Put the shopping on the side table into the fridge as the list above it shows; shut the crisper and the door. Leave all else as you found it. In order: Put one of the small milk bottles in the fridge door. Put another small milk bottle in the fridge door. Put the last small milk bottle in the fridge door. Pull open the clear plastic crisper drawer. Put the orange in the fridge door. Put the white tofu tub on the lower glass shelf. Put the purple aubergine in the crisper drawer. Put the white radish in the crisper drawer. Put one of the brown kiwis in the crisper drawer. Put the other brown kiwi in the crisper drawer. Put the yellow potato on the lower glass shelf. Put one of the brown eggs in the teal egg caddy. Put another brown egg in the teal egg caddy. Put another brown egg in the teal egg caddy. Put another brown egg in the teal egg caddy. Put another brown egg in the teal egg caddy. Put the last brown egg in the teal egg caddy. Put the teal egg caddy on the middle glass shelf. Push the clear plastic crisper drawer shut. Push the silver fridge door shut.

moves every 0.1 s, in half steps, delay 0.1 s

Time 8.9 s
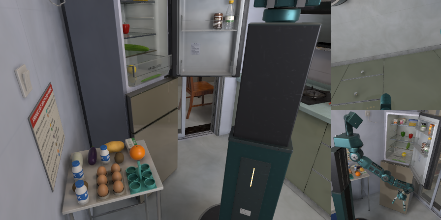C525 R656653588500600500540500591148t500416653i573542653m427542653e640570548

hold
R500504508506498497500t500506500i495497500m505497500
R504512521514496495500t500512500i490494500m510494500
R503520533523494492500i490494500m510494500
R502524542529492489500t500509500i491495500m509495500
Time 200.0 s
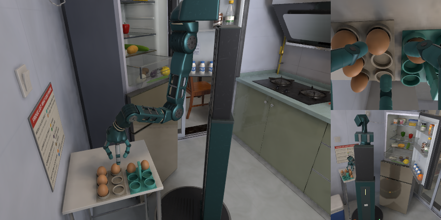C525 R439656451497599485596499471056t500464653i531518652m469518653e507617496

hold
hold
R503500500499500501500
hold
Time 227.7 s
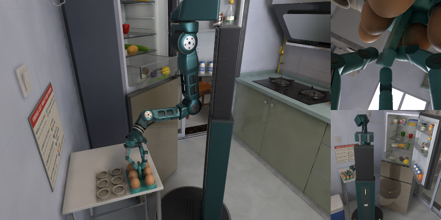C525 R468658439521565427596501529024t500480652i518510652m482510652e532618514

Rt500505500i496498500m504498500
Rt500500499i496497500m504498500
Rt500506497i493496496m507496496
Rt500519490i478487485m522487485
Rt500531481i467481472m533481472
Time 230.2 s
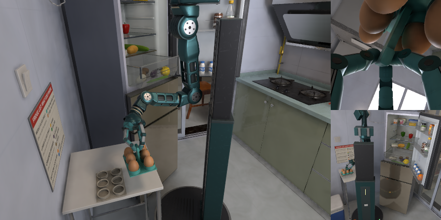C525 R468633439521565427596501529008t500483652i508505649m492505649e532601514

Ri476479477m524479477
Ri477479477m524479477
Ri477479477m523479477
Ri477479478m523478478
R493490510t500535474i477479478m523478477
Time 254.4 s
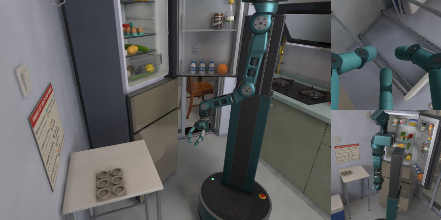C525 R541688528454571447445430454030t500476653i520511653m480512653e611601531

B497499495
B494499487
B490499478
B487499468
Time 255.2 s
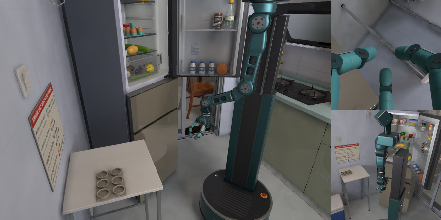C525 R544688547448572454439431461030t500476653i520511653m480512653e614601540

B473501430
B470502424
B468502419
B467503415
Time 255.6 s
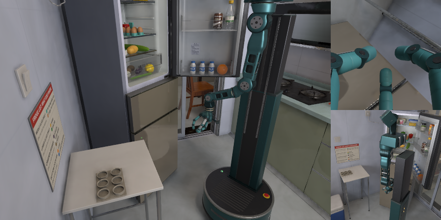C525 R552688572440572464433431473030t500476653i520511653m480512653e619601552

R501498501 B465503412
B464504411
B463504410
B463504410
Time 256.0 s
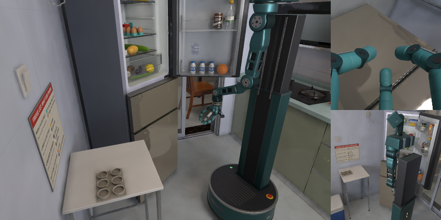C525 R569688602433572480429431491030t500476653i520511653m480512653e628601565

B462504411
B462505412
B463505414
B464504418
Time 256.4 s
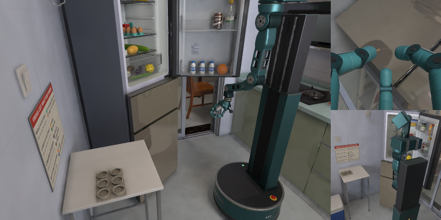C525 R594688628430571498429431510030t500476653i520511653m480512653e642601577

B465504422
B466504424
B468504429
B470504435
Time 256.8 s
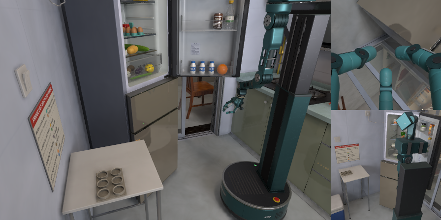C525 R623688646432571515433430526030t500476653i520511653m480512653e657601585

B471503440
R499500499 B474503446
B477503450
B480502455
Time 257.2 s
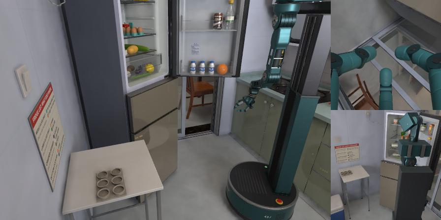C525 R651688655436571529440430540030t500476653i520511653m480512653e674601588

B482502463
B485502469
B489502475
R499500499 B492502482
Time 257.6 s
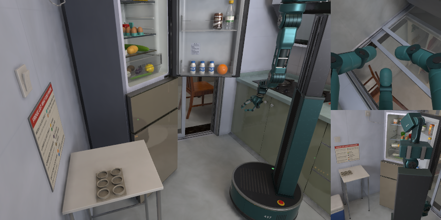C525 R664688657439571535444430545030t500476653i520511653m480512653e680601588

R496502498 B495502488
hold
hold
hold
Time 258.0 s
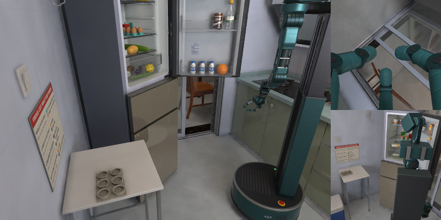C525 R667688656440571536445430546030t500476653i520511653m480512653e683601588

hold
hold
hold
hold
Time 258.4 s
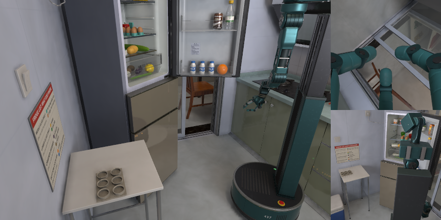C525 R667688657440571536445430546030t500476653i520511653m480512653e682601588

hold
R499498501500498500500 B500500500
R494490514503492503500
R489478527504484507500
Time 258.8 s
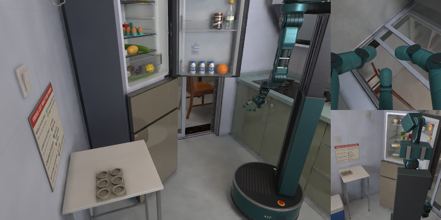C525 R666687658439571535445430544030t500476653i520511653m480512653e683601589

R485466539505476509500
R480458546507470510500
R477454549510466513500
R479450550512466513500
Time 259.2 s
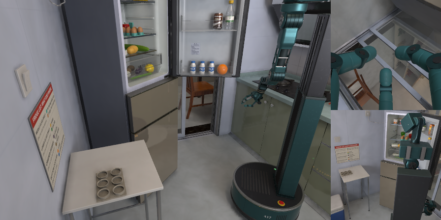C525 R663680666429565527443424531030t500476653i520511653m480512653e684600596

R480446549511466512500
R480444546512466510500
R480442546514468512500
R480442543515468513500
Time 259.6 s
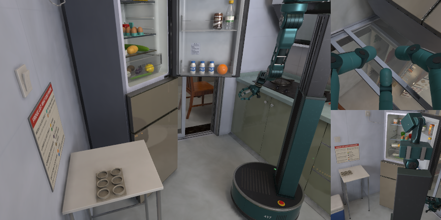C525 R658668676419557513444418509030t500476653i520511653m480512653e686598608

R483440543517468512500
R482440542518468510500
R483438541518468510500
R483438538518468510500
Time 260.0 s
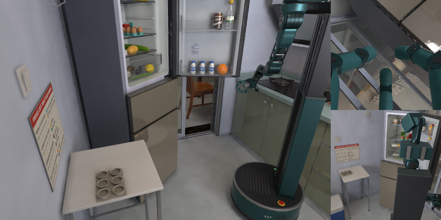C525 R654655685413549499452414485030t500476653i520511653m480512653e687594619

R482436536518468510500
R481434535518470510500
R481432532517470512500
R479432528518468513500
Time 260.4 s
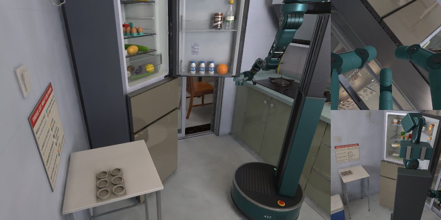C525 R650640692411543484465414464030t500476653i520511653m480512653e687588629

R478432523518468513500
R475432518517470515500
R474430511514470517500
R471428508514470517500
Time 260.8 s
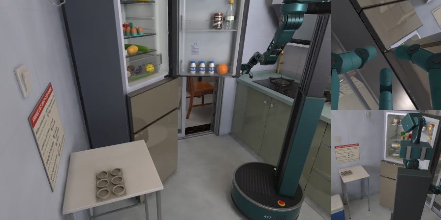C525 R645625696413537468485417447030t500476653i520511653m480512653e687581639

R470428503512470519500
R470430501512470519500
R472430499514470520500
R470430498514472520500
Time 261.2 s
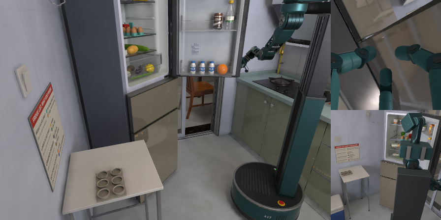C525 R639609696418529451509422438030t500476653i520511653m480512653e685574647

R472430496514472520500
R472430494514472520500
R472430494513472523500
R473432492513472523500
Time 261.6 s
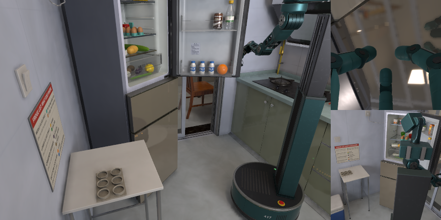C525 R632592695427522436538434435030t500476653i520511653m480512653e681565654

R473430492515474522500
R473432492515474522500
R475434491515474522500
R475434491516476523500
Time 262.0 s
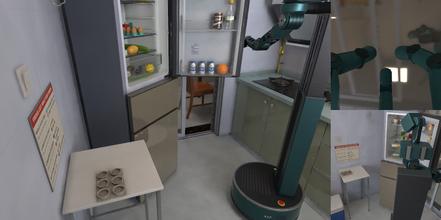C525 R627579693436519425557447437030t500476653i520511653m480512653e678559658

R479442490516480520500
R483452491514482517500
R487462493511486514500
R490470495508490512500
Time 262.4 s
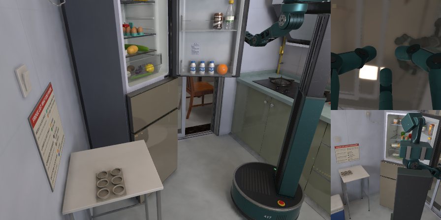C525 R623567691445520419573464442030t500476653i520511653m480512653e675552661

R494486497
R497496500500498503500
R500500500
hold
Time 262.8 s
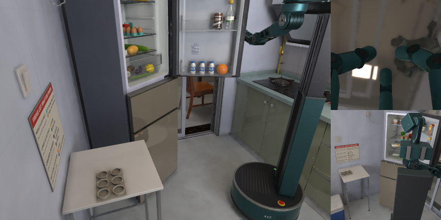C525 R622564690447519417577469444030t500476653i520511653m480512653e673549663

hold
R499500493
R498500486
R496500482
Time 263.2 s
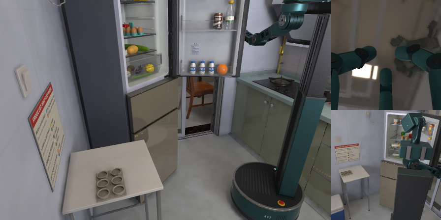C525 R622564689447519417576468444030t500476653i520511653m480512653e673552661

R498500480
R498500480
R498500477
R496500476
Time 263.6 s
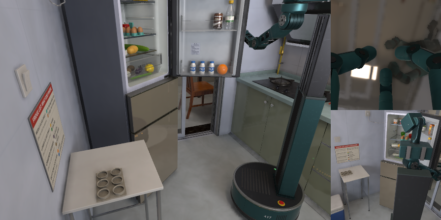C525 R622564685447520417576468444030t500476653i520511653m480512653e673559658

R494500473497498500500
R488502464494494500500
R483506456492492500500
R476506446487492501500
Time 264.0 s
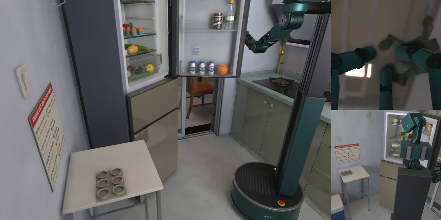C525 R620565679449517416578467447029t500476653i520511653m481511652e672563655

R469506435484490498500
R461508421482488495500m498501501
R453508412482490492500
R442504409486490488500i501501500
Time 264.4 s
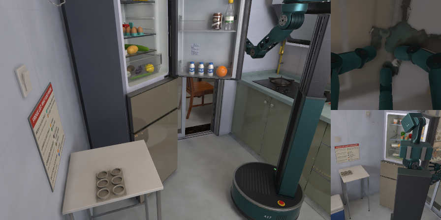C525 R614566664456508410581459457029t500476653i520511653m480511652e668571648

R433500409492492483500
R427498414495496480500
R423496419498502480500m498501501
R420492424498508480500
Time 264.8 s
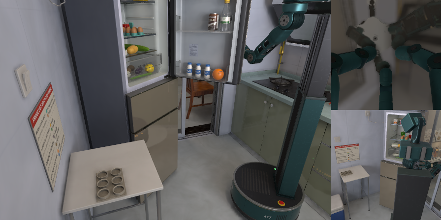C525 R599566645461507408576447463030t500477652i520512653m480512653e660579638

R419490428495514480500
R418490431492522480500m500500499
R418488434489528483500
R420486441486532485500
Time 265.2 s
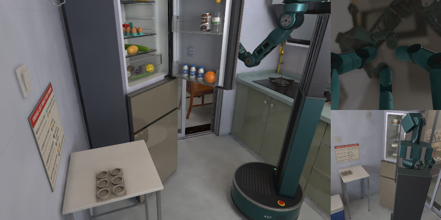C525 R581564630451510413562434457030t500477652i521512653m480512652e653582629

R422486447483532488500
R426488451481532488500
R428486456479532490500
R428486458480532491500
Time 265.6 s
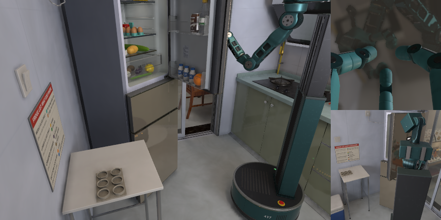C525 R564561619433505426545423454030t500477652i521512653m479512652e648586619

R428486461480530491500
R429486463478530491500
R426486465476530492500
R426486468476530495500
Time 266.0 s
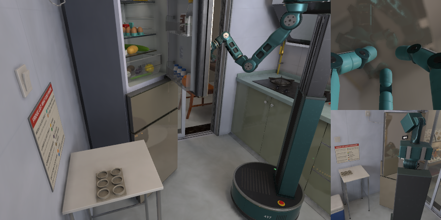C525 R546558610416500445527413459030t500477652i521512653m479512652e641586609

R426484471476530495500
R426484474476530495500
R424482475476530498500
R421480478477530499500
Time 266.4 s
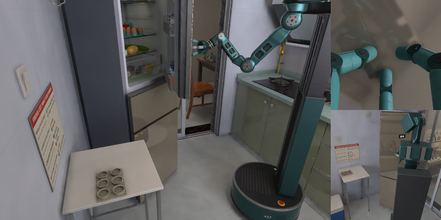C525 R532554606407495463518407469030t500477652i521512653m479512652e636585604

R417478479477532499500
R413474483479534501500
R408472485482534501500
R403470490484532504500
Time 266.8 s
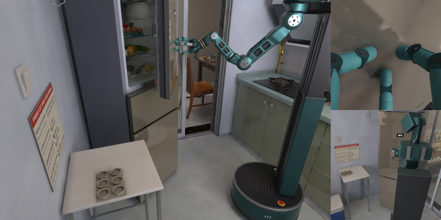C525 R514549602401490487512403481030t500477652i521512653m479512652e626579597

R398468497487532504500
R398466506494530503500
R402464513503526503500
R419468519508516503500
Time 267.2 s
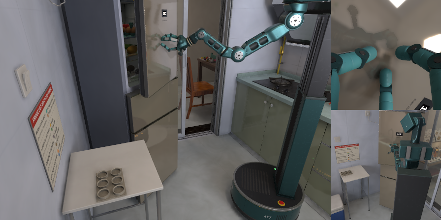C525 R489541603402486512512402484030t500477652i521512653m479512652e608558589

R437476524513508502500
R457482524513504499500
R470486523511502497500
R480490519509500497500
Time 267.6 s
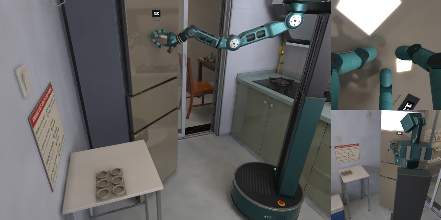C525 R479536607402484515512404476031t500477653i521512653m479512652e602546589

R485494514509498497500
R490496512507498499500
R493496510504498499500
hold
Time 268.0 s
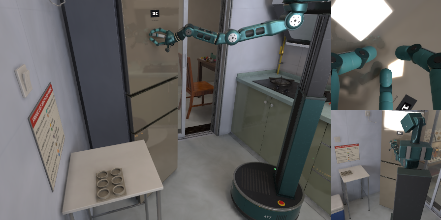C525 R476535610402485513511405470031t500477653i521512653m479512652e599537592

hold
hold
R497500503
R491500505
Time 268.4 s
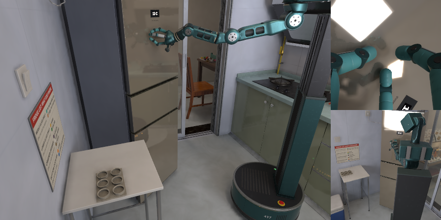C525 R475535610402485513511405470031t500477653i521512653m479512652e599536592

R488498508
R491500508
hold
hold
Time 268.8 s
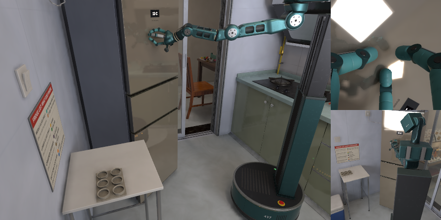C525 R474535611402485512510405470029t500478652i521512653m479512652e598531592

hold
Rt500497502m500500501
Rt500496502
R498498504
R501500501t500492502i502501500m497502501
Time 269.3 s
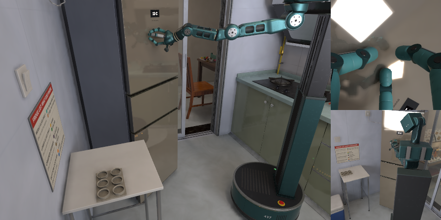C525 R474535611402485512510405470029t500478652i521512653m480512652e598531592

R510502493t500486501i507504500m493504500
R522502485t500479500i512507500m488507500
R540500470t500480499i515509500m485508499
R556498458t500485499i516509500m484509500
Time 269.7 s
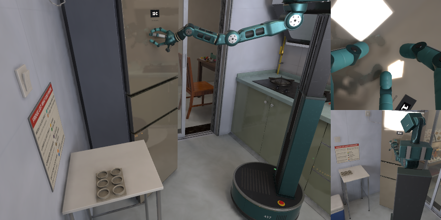C525 R477535609402485513510405470052t500461653i528516653m472516653e600539591

R565500449t500487500i516509500m484509500
R565500449t500486500i517510500m483510500
R556500458t500484500i517510500m483510500
R546500467t500483500i517510500m483510500
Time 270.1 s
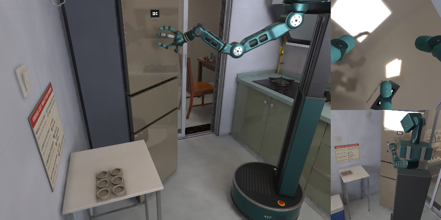C525 R493535597402485512510405470100t500441653i550529653m450529653e608559585

R535502476t500484500i516509500m484509500
R525502479t500485500i516509499m484509499
R514498489t500488500i513507499m487507499
Rt500492500
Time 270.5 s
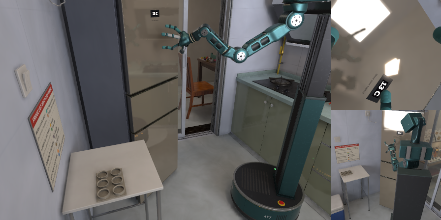C525 R498535593402485512511405470138t500423653i567539653m433539653e611564582

R500500500t500493500
Rt500497500
hold
hold
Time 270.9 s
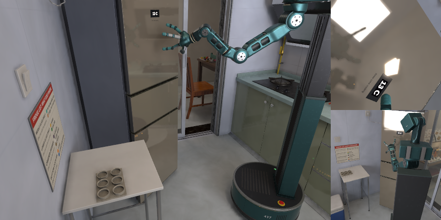C525 R498535593402485513511405470148t500415653i573542652m427542652e611564582

hold
hold
hold
hold
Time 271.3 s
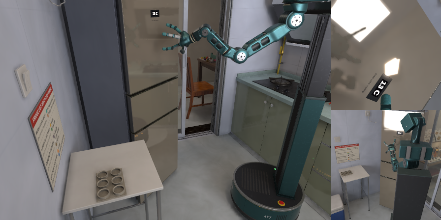C525 R498535593402485513511405470148t500416653i573542652m427542652e611564582

hold
hold
hold
